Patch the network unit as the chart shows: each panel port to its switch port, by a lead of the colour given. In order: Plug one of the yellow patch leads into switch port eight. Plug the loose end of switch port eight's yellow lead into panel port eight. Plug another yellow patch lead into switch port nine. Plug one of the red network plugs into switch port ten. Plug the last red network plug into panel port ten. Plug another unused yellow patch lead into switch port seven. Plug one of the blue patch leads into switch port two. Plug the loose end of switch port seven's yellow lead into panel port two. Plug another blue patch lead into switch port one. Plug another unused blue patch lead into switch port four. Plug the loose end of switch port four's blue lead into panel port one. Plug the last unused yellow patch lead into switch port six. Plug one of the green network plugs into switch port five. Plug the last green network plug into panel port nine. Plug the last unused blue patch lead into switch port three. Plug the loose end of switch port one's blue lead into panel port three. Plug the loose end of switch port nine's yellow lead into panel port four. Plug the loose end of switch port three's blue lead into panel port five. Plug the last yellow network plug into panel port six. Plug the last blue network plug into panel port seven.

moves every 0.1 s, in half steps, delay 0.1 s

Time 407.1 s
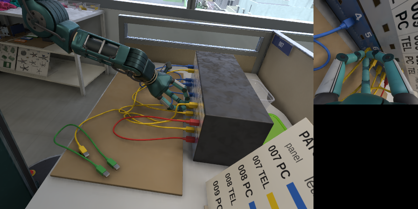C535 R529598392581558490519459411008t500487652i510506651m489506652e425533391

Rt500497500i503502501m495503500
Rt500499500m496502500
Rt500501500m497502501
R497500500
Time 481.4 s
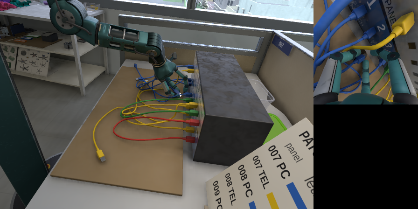C535 R529604424563577493528468409030t500476653i520512653m480511652e434534406

R500498500t500498500
R500486500
R494472501t500501500i497498499m501500500
R478462503t500505500i497498500m503498500
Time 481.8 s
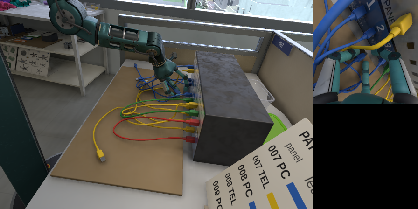C535 R529602424563577493528469409035t500473652i521512653m478513652e434534406

R461460505m504498500
R449460506t500504500m504498500
R452462506t500503499i495497498m504498499
R471472505t500501500i499500500m501499500
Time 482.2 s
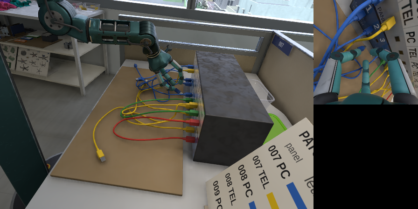C535 R521594424563577493528469409027t500478652i518511653m481511652e425535405

R490484503
hold
R503500500
hold
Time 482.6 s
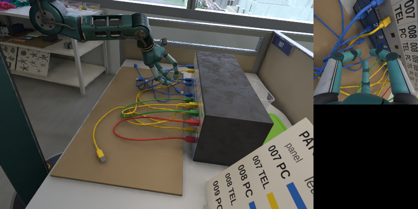C535 R517590425563577493528468409024t500479652i517510652m482510652e421536405

hold
hold
hold
hold
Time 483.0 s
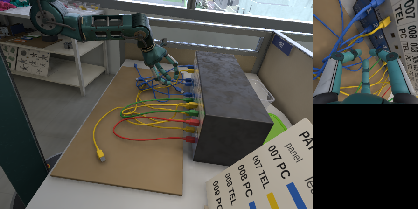C535 R518590425563577492528468409024t500479652i517510653m482510652e421536405

hold
hold
hold
hold
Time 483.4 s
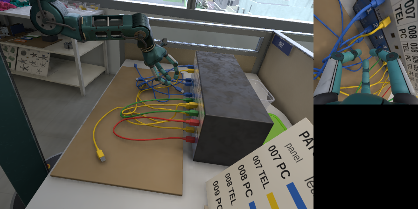C535 R518590425563577493528468409024t500479652i517510653m482510652e421536405

hold
hold
R507506498512502504500t500501499i498499499m501499499
R514512498525506507500t500505498i493496497m506497497
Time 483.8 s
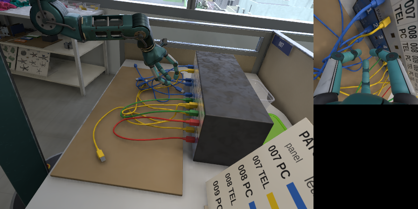C535 R518590425563578493528469409024t500479652i517510653m482510652e421536405

R518516496529508508500t500502500i497498499m502499500
R518516496529506508500t500505499i494496497m506497498
R517516495529506508500t500498501i504502502m497501502
R515514497528506507500
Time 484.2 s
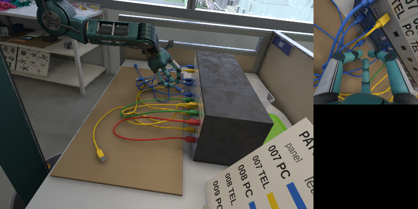C535 R521594425558581507525491404014t500484651i512507650m487508651e426535405

R515516497528506507500i505503502
R518516496529506508500
R518516496529506508500
R517516498527506508500
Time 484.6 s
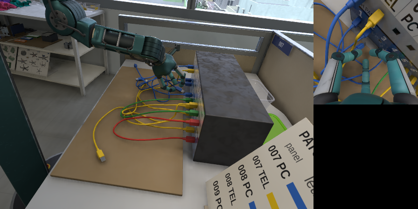C535 R525597425554581522520514403022t500481652i517510652m483510652e433535403

R513514510516504505500
R510510520
R506510525
R503512522500500500500
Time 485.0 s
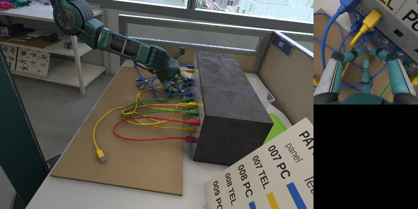C535 R527600427552580529517524404022t500481652i517510652m483510652e439533402

R503514515
R503514510t500499501
Rt500498501
R502504501
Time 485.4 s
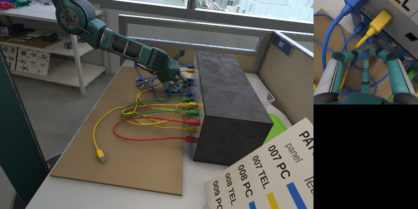C535 R528602430552580530517524404022t500482652i517510652m483510652e441533403

hold
Rt500497501
hold
hold
hold
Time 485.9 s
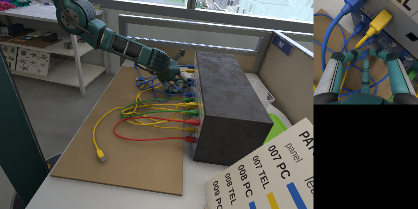C535 R528602430552580530517524404022t500481652i517510652m483510652e441533403

Rt500498501
R500502503
hold
R499504504503506500500
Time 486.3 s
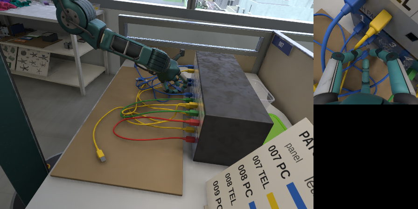C535 R528602430552580530517524404022t500481652i517510652m483510652e441533403

R501506506506512499500t500500501i498499500m502499500
R501506506504510498500t500504500i496498500m504498500
Rt500505500m504497500
R500502500500502500500t500505500i496498500m504497500
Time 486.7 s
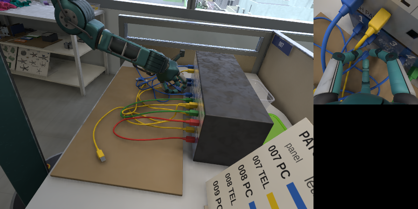C535 R528603431554579529512527404019t500482652i515509652m484509653e440533403

Rt500499500i496497500m500500499
R502502501i496497500m500500499
Ri495497500
Ri495497500
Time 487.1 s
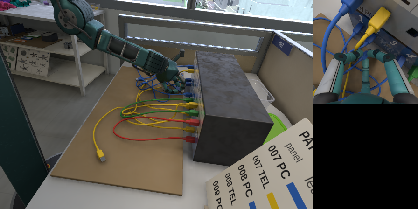C535 R528603431554579529511527404014t500484653i511506653m485509653e439533403

Rt500501500i498499499m502499499
Rt500506498i493496495m508495496
Rm509495496
Rt500506498i493496496m509495496
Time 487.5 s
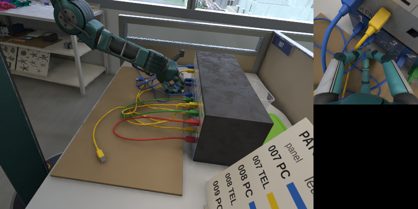C535 R528603431554579529511527404011t500485652i507504652m485508652e439533403

Rt500507497i493496496m510494495
Rt500508496i492495495m511494494
Rt500509496i491495495m512493494
Ri490494494m513492493
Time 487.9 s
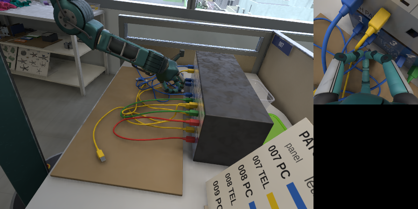C535 R528603431555579529512527404008t500485652i506503651m486508652e439533403

Rt500510495i490494493m514492492
Rt500511495i489493493m515491492
hold
hold
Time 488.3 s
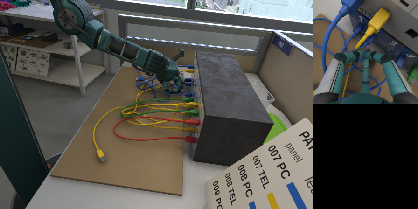C535 R528603431555579529512527404007t500486652i504503650m487508652e439533403

R497496490
R495490481497500500500
R498490483488498493500
R500492490477496487500t500510495i494497496m513492492
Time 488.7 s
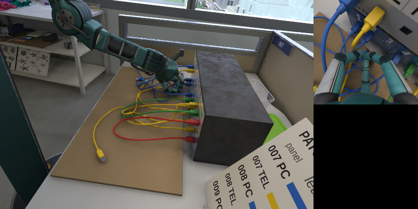C535 R527601428555579527512525404003t500485652i500500648m487508652e438534403

R501494496472496483500t500509496i498499499m511494494
R500494497472496483500
R500494497472496483500
R502494497471496482500
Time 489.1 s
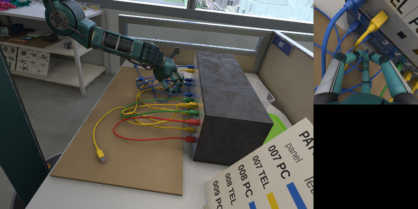C535 R528600427564576514517504402004t500485653i499500647m487508652e432535404

R501496496471496482500
R501496496471496482500
R501496496472496483500
R502496494472494483500
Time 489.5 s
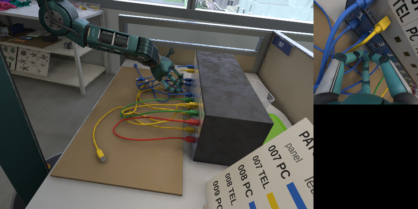C535 R528599425573568500519480404004t500485653i499500647m487508652e427535405

R501496496472494483500
R501496496474496485500
R504498498483498489500
R507500498
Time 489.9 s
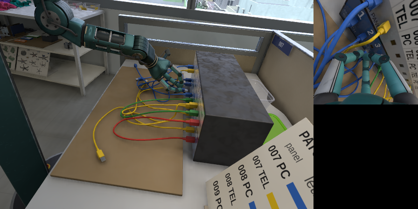C535 R529598424581558491518460410004t500485653i499500647m487508652e424535405

hold
hold
hold
R503496500
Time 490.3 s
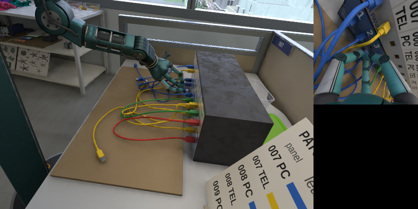C535 R530598424581557490518459411004t500485653i499500647m487508652e424535405

R507494498500498497500
R507492498500496497500
R507494498500496497500
R504496498500498497500
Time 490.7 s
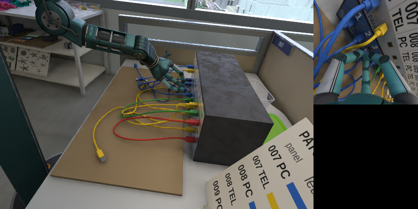C535 R531596424582556492519459411004t500485653i499500647m487508652e425535405

R501498498
hold
hold
hold
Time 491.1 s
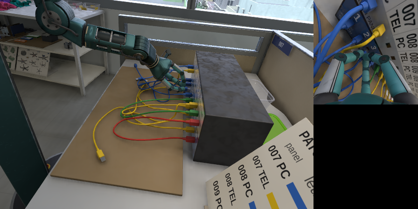C535 R531596423583555492519458411004t500485653i499500647m487508652e425535405

R506502499
R511502499
R514500498
R511500499
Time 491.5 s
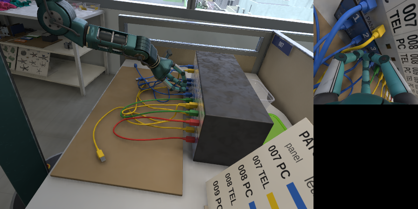C535 R533596423583555492519458411004t500485653i499500647m487508652e426535405

R510500497
R511500499t500510495i497498498m512493493
Rt500511494i495497497m514492492
Rt500513494i494496496m515491491
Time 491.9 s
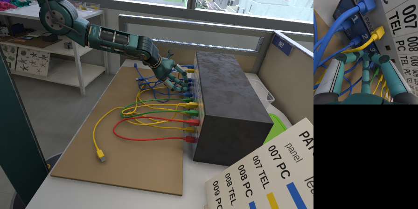C535 R534596423583556492519459411004t500485652i500500647m487507652e427535406

hold
hold
R507502498501498496500
R505502497499496492500
R504504495499494492500
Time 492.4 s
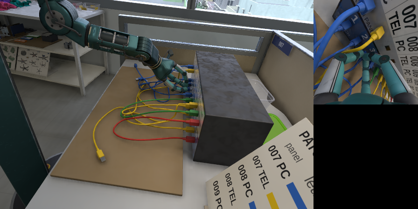C535 R534596423584554493519458411004t500485652i500500647m487507652e427535406

R502504497499494492500
R502502497
hold
hold
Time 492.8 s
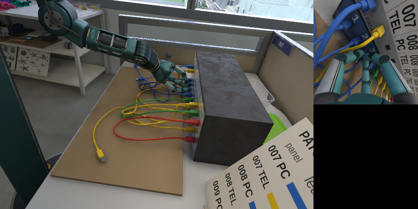C535 R534597423586550496520457412004t500485652i499500647m487507652e427535405

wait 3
R504500498t500514493i492495495m517490490
Ri492495494
R507500498m518490489
R510500497
hold
hold
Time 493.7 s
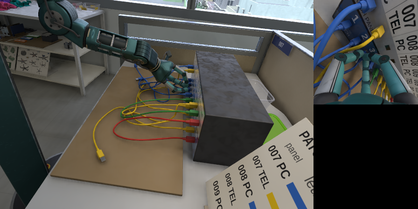C535 R534596423586550496521457412004t500485652i499500647m487507652e427535405

hold
hold
R508498499
hold
R510498497
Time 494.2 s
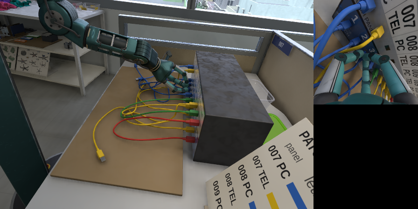C535 R534596423586550496521457412004t500485652i499500647m487507652e427535405

hold
hold
hold
R504500498t500507496i496498497m509495495
R500502500t500500501i499500500m501500500
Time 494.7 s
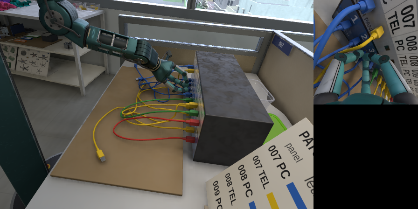C535 R534596423586550496521457412004t500485652i499499647m487507652e427535405

R496506502500502500500t500499500i501501500m499500500
R490508503500504503500t500499500i502501500m499501500
R488510503499506504500t500498499i503502500m498501499
R488510503499506504500t500501500i499500500m501499500
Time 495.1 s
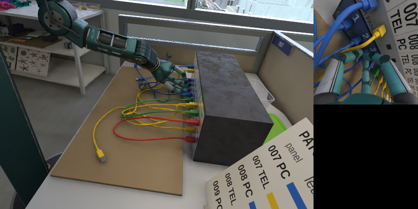C535 R533597423586551494519457412007t500483653i501501648m485508652e426535405

R488510503502506504500t500497500i502501500m497502500
R488510503502506504500i500500499
R492508501t500498499i499499497m498501499
Rt500501499m501500500
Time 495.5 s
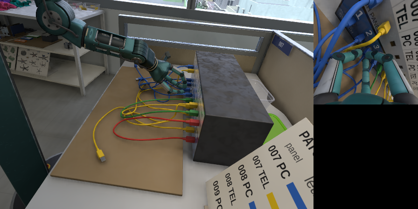C535 R531599424584553490516458411015t500480653i507504650m484509652e425535405

R497504500i496497496
Rt500502500i505503503
Rt500504501i506504504m503498501
hold
Rt500505500m504498500
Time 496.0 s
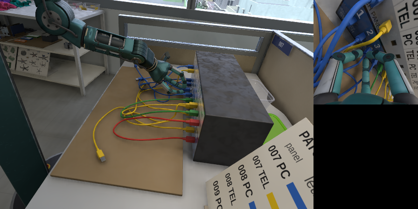C535 R530599424584553490516458411014t500483652i510506651m485509652e425535405

Rt500506500m505497500
Rt500506500m505497500
Rt500500499m505497500
Rt500505498i495497498m505497497
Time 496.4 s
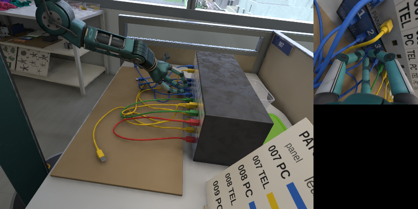C535 R530599424584554490517458411009t500488653i513508653m490506653e425535405

Rt500511495i488493494m512493493
Rt500513494i486492492m514492491
hold
Rt500513493i486492492m515491490
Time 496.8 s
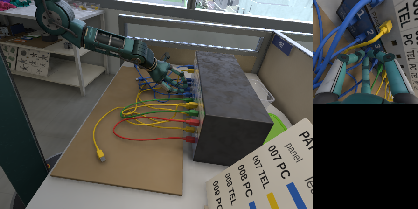C535 R530599424584553490516458411007t500489653i512507652m491505653e425535405

Rt500514493i484491491m517490489
Rt500515492i483490490m517490488
Rm518489488
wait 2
R503502500
R504500498
R507500498
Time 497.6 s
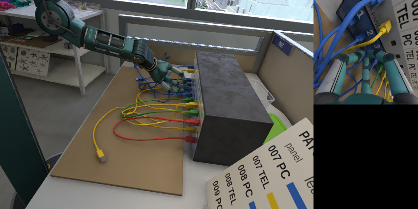C535 R530599424584553490516458411006t500489653i511506652m491505653e424535405

R511500499
R514498498
R518498496
R522498497
